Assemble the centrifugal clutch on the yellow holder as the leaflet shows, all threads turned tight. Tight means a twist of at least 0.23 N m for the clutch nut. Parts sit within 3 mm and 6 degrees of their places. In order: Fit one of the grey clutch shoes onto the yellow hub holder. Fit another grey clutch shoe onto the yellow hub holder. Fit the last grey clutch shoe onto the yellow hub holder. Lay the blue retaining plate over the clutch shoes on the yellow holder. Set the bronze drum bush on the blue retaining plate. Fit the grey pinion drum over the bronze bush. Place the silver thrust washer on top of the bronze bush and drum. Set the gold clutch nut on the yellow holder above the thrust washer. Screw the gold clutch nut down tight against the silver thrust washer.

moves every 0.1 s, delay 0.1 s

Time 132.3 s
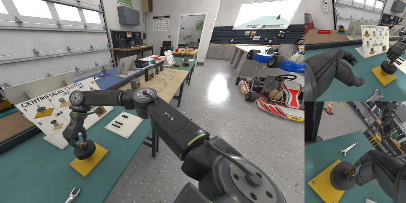C533 R418602321500600500472500404012t513522604i513557605m506537562r492534555l482533550e494553330 L393584261541567562583500444046t513490605i520432605m505431606r492467555l482467550e399553145

R502499500500512500500i500496500
R502499500500519500500t500503501i500497500
R502499500500532500500t500499501i500499500e527490514
R502499501500545500500t501506498i501492497m500500499r500500499l500500499
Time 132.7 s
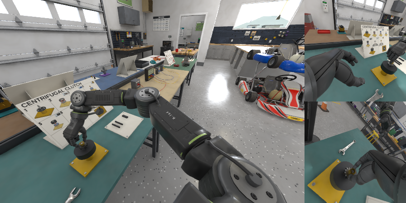C533 R418602322500600501459501409008t513525604i513554605m506537562r492534555l482533550e499552333 L393584261541567562583500444046t513490605i520432605m505431606r492467555l482467550e399553145

R502499501500559500500t502515495i503483494m500500497r500500498l500500498
R503499500500569501500t502519492i504479491r500500497e535454507
R503499499500570502500t502522491i504475489m500500497l501500498
R503499498499566503500t503523490i502475488m500500497r500500498l501500498e501420474
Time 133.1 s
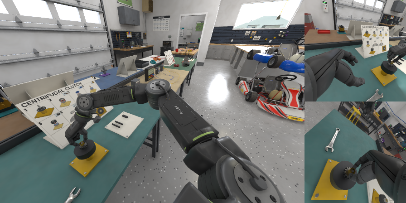C533 R418602322503600502409503459003t511528603i519551605m506537559r492534553l482533548e509540335 L393584261541567562583500444046t513490605i520432605m505431606r492467555l482467550e399553145

R503498498499555503500t505524489i499474486r500500498
R503498500499537502500t507524489i502476488m500500497r500500498l500500498
R503498501t507522491i503479491r500500498l500500498
R503498501500508501500t507519493i502482492m500500498r500500498
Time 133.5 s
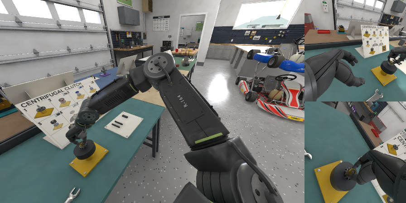C533 R418602322501600500400501505004t511527603i514551605m506537556r492534550l483533545e506520326 L393584261541567562583500444046t513490605i520432605m505431606r492467555l482467550e399553145

Rt506516494i502483493m500500498r500501498l500501498
Rt504512496i501487495m500500498
Rm500501498
Rt502511496r499501499l500501499
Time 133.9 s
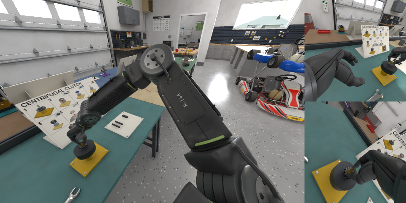C533 R419602322500600500400500508005t514527604i513552605m506537553r492534548l482534544e505518324 L393583261541567562583500444046t513490605i520432605m505431606r492467555l482467550e399553145

Rt501507498i502492497
Rt500501500i501498500m500499501r500499500l500500501
Rt500499500i501501500r501499501l500499501
Rt500499500i500501500
Rt500498500i500501500
Rt500497500i500502500
